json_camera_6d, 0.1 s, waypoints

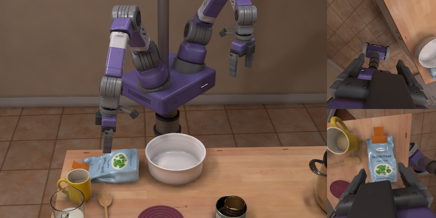R -204 115 1699, -13 84 53, -12 -54 83, 94. L 304 -159 1864, 0 84 54, -69 39 -61, 94. Camera 1159, 0 -84 -54
{"right": {"position": [-0.204, 0.115, 1.699], "rotation": [-0.983, -0.046, -0.176, -0.123, -0.544, 0.830], "gripper": 0.094}, "left": {"position": [0.304, -0.159, 1.864], "rotation": [0.727, 0.372, -0.578, -0.687, 0.391, -0.613], "gripper": 0.094}}

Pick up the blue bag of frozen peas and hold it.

{"right": {"position": [-0.214, 0.166, 1.727], "rotation": [-0.988, -0.087, -0.130, -0.063, -0.540, 0.839], "gripper": 0.094}, "left": {"position": [0.304, -0.159, 1.863], "rotation": [0.727, 0.372, -0.578, -0.687, 0.391, -0.612], "gripper": 0.094}}
